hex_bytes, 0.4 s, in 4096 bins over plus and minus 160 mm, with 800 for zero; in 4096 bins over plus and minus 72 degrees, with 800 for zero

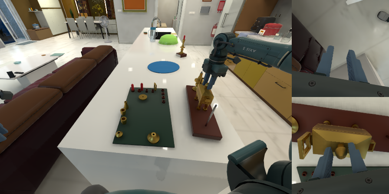R 317 318 505, 0 100 -1, 16 -1 -99, 30. L -522 364 242, -1 100 -1, 59 0 -80, 27. Base. Head -22 38. Camera 485, 0 62 79, 100 0 0

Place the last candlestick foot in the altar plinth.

7FA80575A800800800B92800800800800800800C21800800800800800
